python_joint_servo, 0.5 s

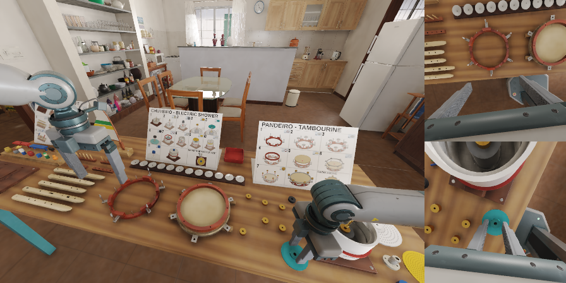R joints 80 52 -92 142 -101 89 -9, 390 -218 30, 0 0 -100, -99 -16 0, 37. L joints -12 124 17 127 118 -72 42, 419 397 236, 0 0 -100, 0 -100 0, 128. Torso joints 638. Base. Camera 142 14 583, 82 13 -55, 15 -99 0
right.servo_j([1.401, 0.903, -1.601, 2.476, -1.767, 1.551, -0.151])
right.gripper.move(0.037)
left.servo_j([-0.216, 2.157, 0.289, 2.224, 2.057, -1.257, 0.727])
left.gripper.move(0.128)
torso.move(0.638)
base.move(0.000, 0.000, 0.000)

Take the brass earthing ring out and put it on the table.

right.servo_j([1.658, 0.977, -1.463, 2.449, -1.402, 1.646, -0.247])
left.servo_j([-0.212, 2.159, 0.291, 2.222, 2.063, -1.261, 0.725])
torso.move(0.635)
